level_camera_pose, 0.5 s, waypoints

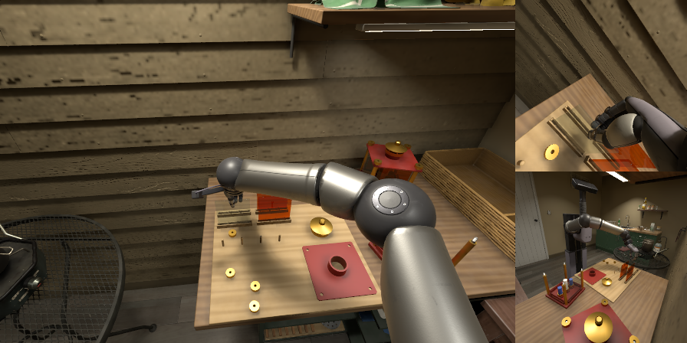R -73 476 474, 0 100 0, -11 0 99, 1, tips 12 31 105, 17 45 105, 4 45 105, -11 44 103. Base. Camera 594, 0 61 79, 100 0 0
R482619369500600500489500599001t500500500i500500500m500500500r500500500 B500500500

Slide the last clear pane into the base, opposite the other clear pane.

R482614369500600500490500599000t500506498i500498499m499500500r500497499
